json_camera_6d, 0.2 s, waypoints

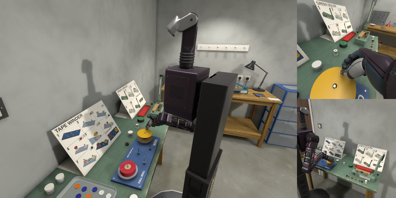R -9 209 1047, -58 73 38, 14 -36 92, 8, tips 13 29 104, 20 48 106, 5 50 105, -9 35 47, -18 35 43. Base. Camera 686, 1 -93 -38
{"arm": {"position": [-0.009, 0.209, 1.047], "rotation": [-0.805, -0.584, -0.106, 0.143, -0.364, 0.920], "gripper": 0.008, "thumb": [0.013, 0.029, 0.104], "index": [0.020, 0.048, 0.106], "middle": [0.005, 0.050, 0.105], "ring": [-0.009, 0.035, 0.047], "little": [-0.018, 0.035, 0.043]}, "base": [0.000, 0.000, 0.000]}

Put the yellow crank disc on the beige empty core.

{"arm": {"position": [-0.009, 0.218, 1.050], "rotation": [-0.805, -0.584, -0.106, 0.143, -0.364, 0.921], "gripper": 0.000, "thumb": [0.015, 0.047, 0.097], "index": [0.018, 0.039, 0.102], "middle": [0.005, 0.041, 0.101], "ring": [-0.009, 0.035, 0.047], "little": [-0.018, 0.034, 0.044]}, "base": [0.000, 0.000, 0.000]}
